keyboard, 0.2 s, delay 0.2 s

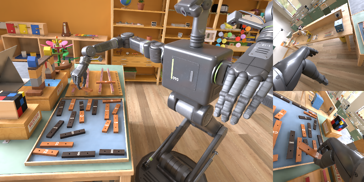R -308 475 987, 1 100 0, -43 0 -90, 11, tips 15 28 124, 15 64 125, 7 44 68, -10 41 60, -21 41 55. L 226 183 335, 0 100 0, 76 0 65, 96, tips 15 12 123, 21 -106 124, 4 -106 125, -13 -107 122, -28 -104 102. Base. Camera 586, 3 44 90, 100 -7 0

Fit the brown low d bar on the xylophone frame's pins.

R> d30 w38 q8 x11 L> w1
